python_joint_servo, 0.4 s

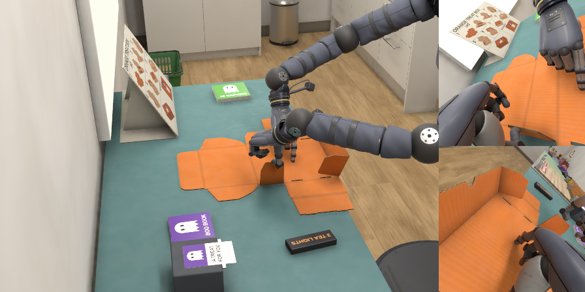R joints 56 24 -69 64 94 -64 -68, 565 -68 13, 2 1 -100, -7 100 0, 72, tips 16 -13 122, 15 104 124, 6 44 74, -10 40 66, -22 39 60. L joints 52 24 -53 68 71 -51 -28, 658 89 72, 9 -11 -99, -61 78 -14, 22, tips 18 -22 105, 16 -75 108, 7 -43 74, -10 -40 67, -22 -39 60. Torso joints 745. Base. Camera 874 1506 952, -5 -87 -50, -100 8 -4
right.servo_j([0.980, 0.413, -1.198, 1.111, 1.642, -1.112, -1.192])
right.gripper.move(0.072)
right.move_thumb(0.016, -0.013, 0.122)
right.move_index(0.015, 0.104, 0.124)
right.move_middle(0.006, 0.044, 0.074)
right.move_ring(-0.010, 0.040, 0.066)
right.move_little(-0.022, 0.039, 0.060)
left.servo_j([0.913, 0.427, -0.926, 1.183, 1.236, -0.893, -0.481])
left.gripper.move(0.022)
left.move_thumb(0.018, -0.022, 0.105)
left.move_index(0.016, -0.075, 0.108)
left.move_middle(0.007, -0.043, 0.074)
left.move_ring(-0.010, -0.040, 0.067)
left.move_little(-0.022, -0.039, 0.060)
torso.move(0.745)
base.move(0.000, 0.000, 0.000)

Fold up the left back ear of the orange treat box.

right.servo_j([0.966, 0.400, -1.206, 1.075, 1.635, -1.106, -1.209])
right.gripper.move(0.056)
right.move_thumb(0.018, -0.009, 0.123)
right.move_index(0.016, 0.091, 0.127)
right.move_middle(0.006, 0.043, 0.075)
right.move_little(-0.021, 0.039, 0.060)
left.servo_j([0.900, 0.273, -0.963, 1.032, 1.164, -0.808, -0.477])
left.gripper.move(0.026)
left.move_thumb(0.019, -0.018, 0.106)
left.move_middle(0.006, -0.043, 0.075)
left.move_little(-0.021, -0.040, 0.060)
torso.move(0.744)
base.move(0.000, 0.000, -0.001)
